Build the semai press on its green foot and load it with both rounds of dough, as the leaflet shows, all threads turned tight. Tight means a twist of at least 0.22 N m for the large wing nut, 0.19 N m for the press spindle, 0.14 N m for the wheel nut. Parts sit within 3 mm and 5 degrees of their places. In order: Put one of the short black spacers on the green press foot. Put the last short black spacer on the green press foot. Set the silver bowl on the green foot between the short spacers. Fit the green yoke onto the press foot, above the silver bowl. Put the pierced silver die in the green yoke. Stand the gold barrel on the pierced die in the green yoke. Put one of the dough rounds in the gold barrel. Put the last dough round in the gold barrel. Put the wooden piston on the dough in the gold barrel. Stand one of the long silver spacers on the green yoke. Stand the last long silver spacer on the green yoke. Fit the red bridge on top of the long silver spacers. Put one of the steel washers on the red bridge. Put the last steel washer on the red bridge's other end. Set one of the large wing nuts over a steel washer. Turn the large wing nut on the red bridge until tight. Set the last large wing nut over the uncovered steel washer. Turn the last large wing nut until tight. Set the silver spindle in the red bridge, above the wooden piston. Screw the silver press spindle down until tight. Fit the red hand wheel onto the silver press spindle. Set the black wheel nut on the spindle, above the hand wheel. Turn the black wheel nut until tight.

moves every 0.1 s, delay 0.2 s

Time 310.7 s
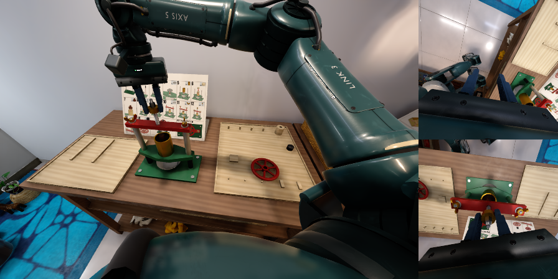C542 R462551341500600500401500490029e535507329 L411544272500600500502500600042e372520216 E476542

R499502501501556500500
R499502501501556500500
R500502501502557500500e500489494
R500502501502557500500
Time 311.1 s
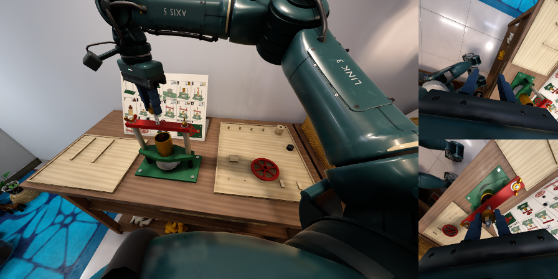C542 R462551341500600499425501566029e535503327 L411544272500600500502500600042e372520216 E476542

R500502501502557500500
R500502502501556500500e499490493
R501502501501557500500
R501502501502557500500
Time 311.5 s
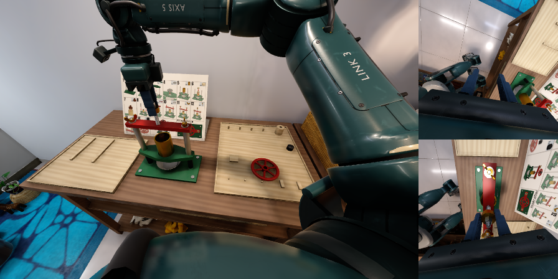C542 R462551342500600499488501599029e535500325 L411544272500600500502500600042e372520216 E476542

R501502501502556499500
R502502501502556499500e497487490
R502502501501557499500
R502502501501557499500
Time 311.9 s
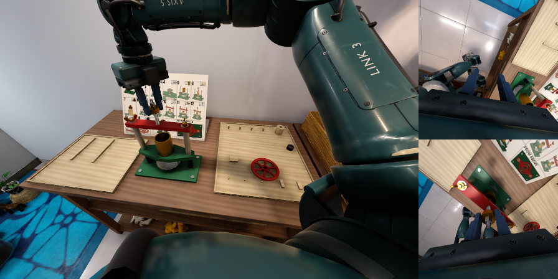C542 R462551342499600499566501575029e534495322 L411544272500600500502500600042e372520216 E476542

R502502500501556499500
R502502500501556499500
R502502500501557499500e496493492
R502502500501557498500e497497496
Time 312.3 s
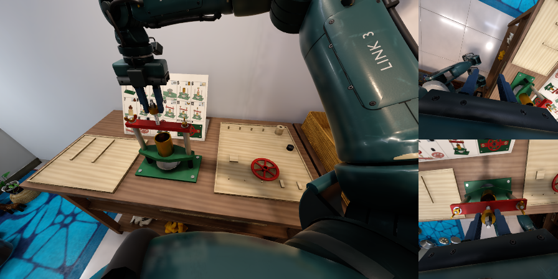C542 R462552342499600499600501491029e533491318 L411544272500600500502500600042e372520216 E476542

R502502500501556498500e498497497
R502502499501556499500
R501502499501557499500
R501501499501553499500
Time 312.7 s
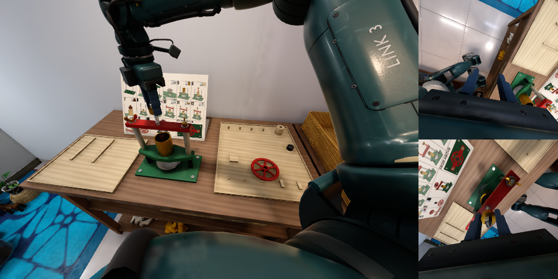C542 R462552342499600499560500420029e533488316 L411544272500600500502500600042e372520216 E476542

R501501500501533499500
R501501500501512499500
hold
hold
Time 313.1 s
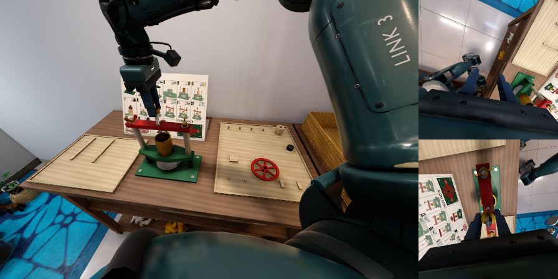C542 R462552341499600499494499400029e531485312 L411544272500600500502500600042e372520216 E476542

R501502500501500499510
hold
hold
hold
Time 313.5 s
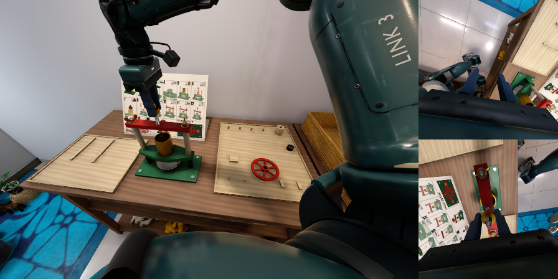C542 R462552341499600499492499400029e530485311 L411544272500600500502500600042e372520216 E476542

R500499500500495500500
R500499500500476500500
R500500501499455500500
R500501501499445499500
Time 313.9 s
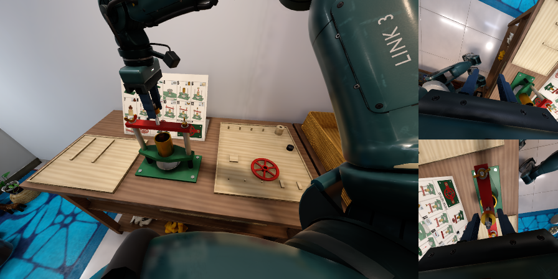C542 R462552341500600500495500400039e530485311 L411544272500600500502500600042e372520216 E476542

R500501501499443499500
R499500500499442500500
R499500501499442500500
R499500501500443500500e503510508
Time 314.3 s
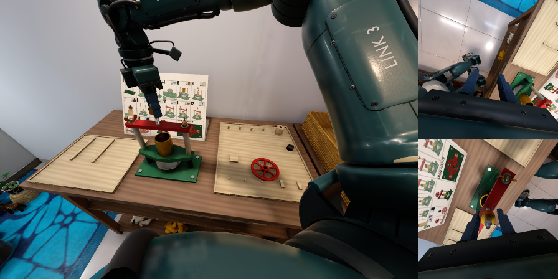C542 R463553342501600500564499423039e533490317 L411544272500600500502500600042e372520216 E476542

R499500500500443500500
R500500499499443500500
R500500500499442500500
R499500500499442500500
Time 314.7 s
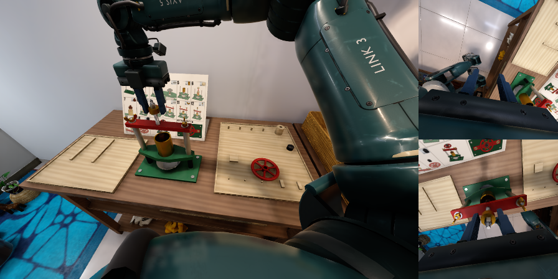C542 R462552342500600500600500498039e534494321 L411544272500600500502500600042e372520216 E476542

R499500499499443499500e500508505
R499500499500443500500
R500501499500442500500
R500501500499442499500
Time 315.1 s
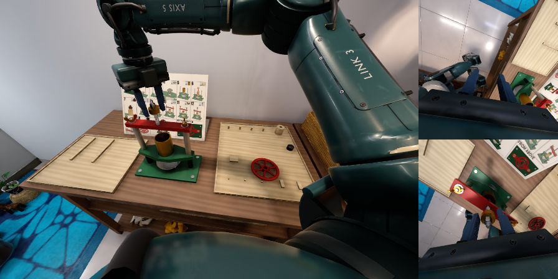C542 R462552342500600500568500574039e535499324 L411544272500600500502500600042e372520216 E476542

R500500500499443499500
R500500500499443500500e501507504
R500500500499443500500
R500500499499442500500
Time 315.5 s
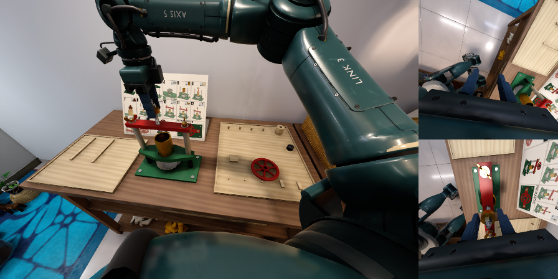C542 R462552342500600500488500599039e535504327 L411544272500600500502500600042e372520216 E476542

R500500500499443500500
R500500500500443500500
R500500500500442499500
R500501500499443499500e499504501
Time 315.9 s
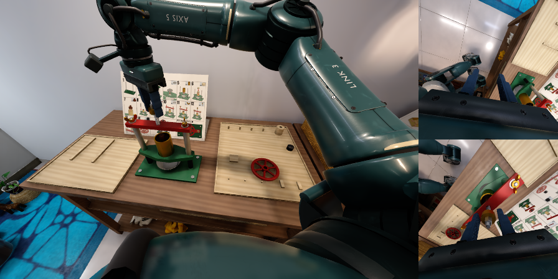C542 R462552341500600500418500557039e535507329 L411544272500600500502500600042e372520216 E476542

R500501500499446500461
R500500500500466500500
R500500500500488500500
R500500500500498500500
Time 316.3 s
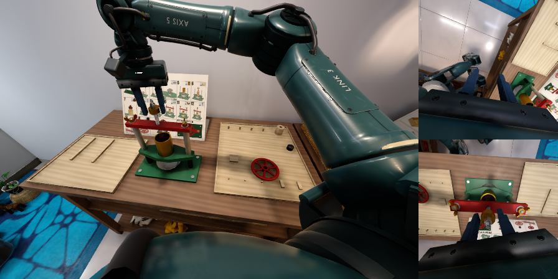C542 R462552342500600500403500477035e535510330 L411544272500600500502500600042e372520216 E476542

R500500500500504500500
R500500500500524500500
R500500500500545500500
R500500500501556500500
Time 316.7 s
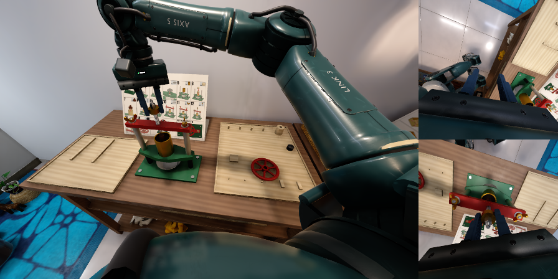C542 R462552342500600500405500468029e535510330 L411544272500600500502500600042e372520216 E476542

R500500500501557500500
R500500500501557500500
R500500500501557500500e500489495
R500500500501558500500
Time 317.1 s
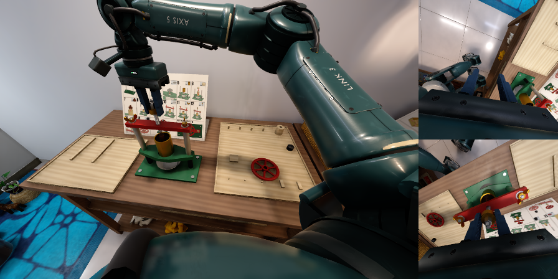C542 R462552341500600499409500541029e535508329 L411544272500600500502500600042e372520216 E476542

R500500500502558500500
R500500500502557500500
R501500500501557500500
R501500500502558500500e500488493
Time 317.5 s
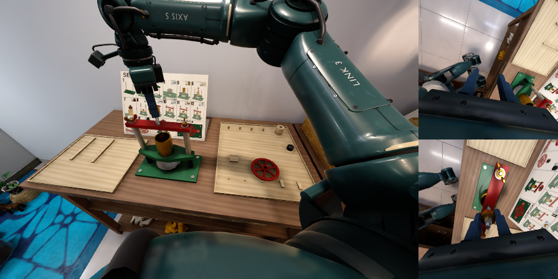C542 R462553341500600499472501596029e535504327 L411544272500600500502500600042e372520216 E476542

R501500500502557500500
R501500500502557500500
R501500500502558499500
R501500500502557499500e497487491
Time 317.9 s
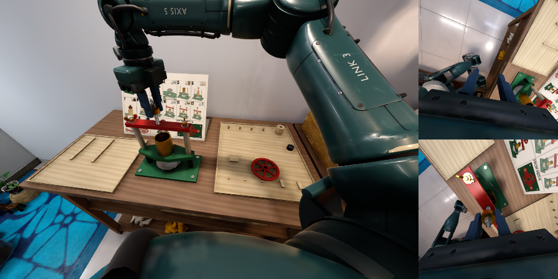C542 R462553341499600499553501585029e535500325 L411544272500600500502500600042e372520216 E476542

R501500500501557499500
R501500500501558499500
R501500500501558499500
R501500500501558499500e494486488
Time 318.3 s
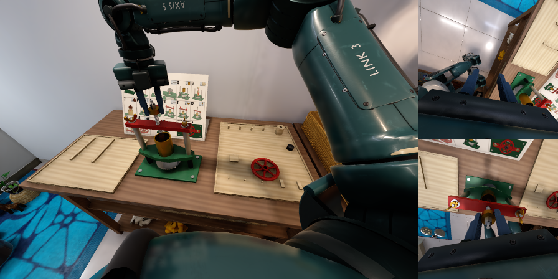C542 R462553342499600499599501516029e535496322 L411544272500600500502500600042e372520216 E476542

R501500500501558499500
R501500500501557499500
R501500500501557499500
R501500500501557499500
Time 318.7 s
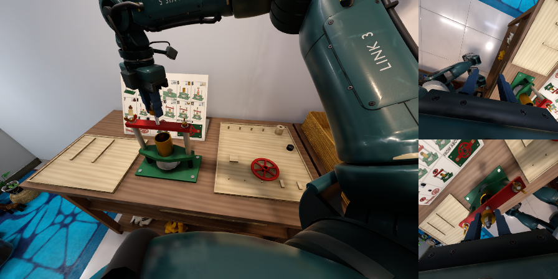C542 R462553341499600499576500435029e533491318 L411544272500600500502500600042e372520216 E476542

R501500500501554499500
R501500501501534499500
hold
hold
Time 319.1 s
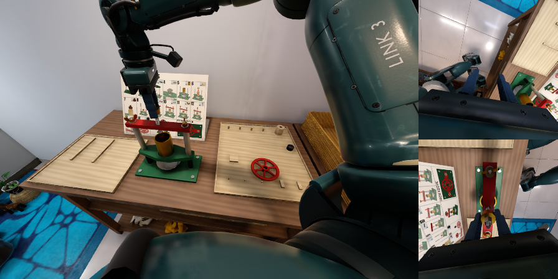C542 R462553341499600499513499401029e531487313 L411544272500600500502500600042e372520216 E476542

hold
R501499501501500499510
hold
R500500500
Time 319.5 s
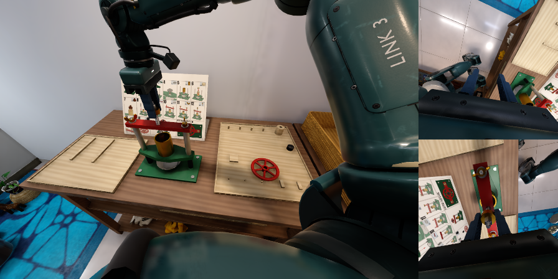C542 R462553341500600499492499400029e530486312 L411544272500600500502500600042e372520216 E476542

hold
R500500500500487500500
R500500500499464500500
R500500500499448500500
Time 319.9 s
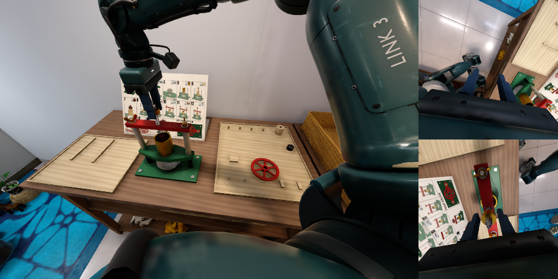C542 R462553342500600500492500400039e530486312 L411544272500600500502500600042e372520216 E476542

R500500500499443500500e505509510
R500500499499443500500
R500500500500443500500
R500501500500443500500
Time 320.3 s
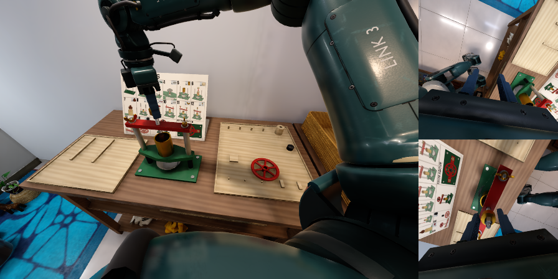C542 R462553341500600500555500417039e532489316 L411544272500600500502500600042e372520216 E476542

R500501500499443499500
R499500500499442499500
R499500500499442500500
R500500500499443500500e503509506
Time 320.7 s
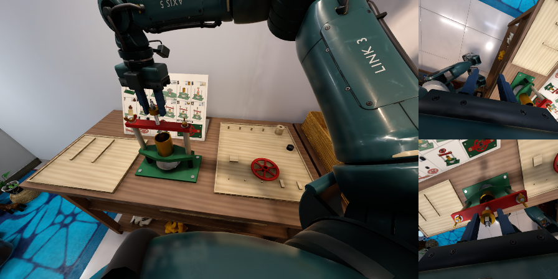C542 R462553341500600500599500487039e534494321 L411544272500600500502500600042e372520216 E476542

R500500500500443500500
R500500500500443500500
R500500500499443500500
R500500500499443499500
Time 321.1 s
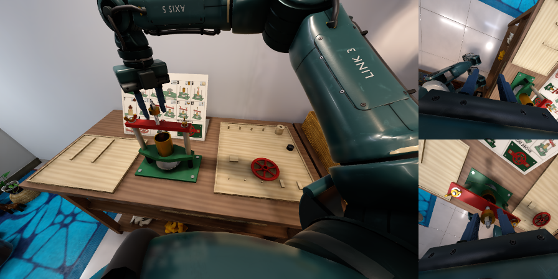C542 R462553342500600500575500566039e535499324 L411544272500600500502500600042e372520216 E476542

R500500500499442500500e500508505
R500500500499442500500
R500500500500443500500
R500501499500443499500
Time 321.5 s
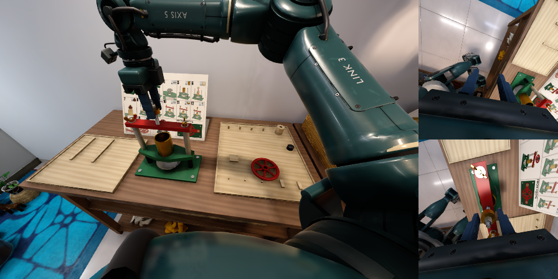C542 R462553342500600500499500600039e536503327 L411544272500600500502500600042e372520216 E476542

R500501499499443499500
R500500500499442499500
R500500501499442500500e498506503
R500500500499443500500
